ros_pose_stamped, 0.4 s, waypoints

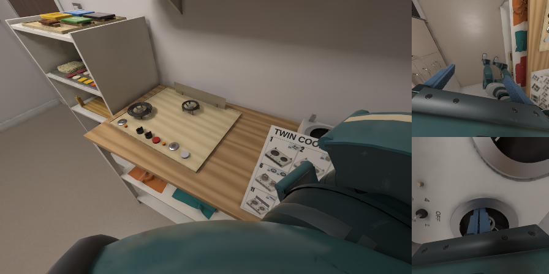R 14 -788 80, 0 0 -100, 84 -54 0, 1. L 328 296 493, 0 0 -100, 0 -100 0, 110. Base. Head -34 46. Camera 96 -45 564, 58 -39 -71, -56 -83 0
right_pose: {position: {x: 0.0136, y: -0.7877, z: 0.0803}, orientation: {x: -0.879, y: -0.477, z: 0.001, w: 0.002}}
right_gripper: {position: 0.0013}
left_pose: {position: {x: 0.3283, y: 0.2959, z: 0.4931}, orientation: {x: 1.000, y: 0.000, z: 0.000, w: 0.000}}
left_gripper: {position: 0.1100}
base: {forward: 0.0000, left: 0.0000, turn_left: 0.000}
head: {pan: -0.599, tilt: 0.797}

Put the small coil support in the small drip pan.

right_pose: {position: {x: 0.0135, y: -0.7877, z: 0.0802}, orientation: {x: -0.879, y: -0.477, z: 0.001, w: 0.003}}
right_gripper: {position: 0.0163}
left_pose: {position: {x: 0.3283, y: 0.2956, z: 0.4932}, orientation: {x: 1.000, y: 0.000, z: 0.000, w: 0.000}}
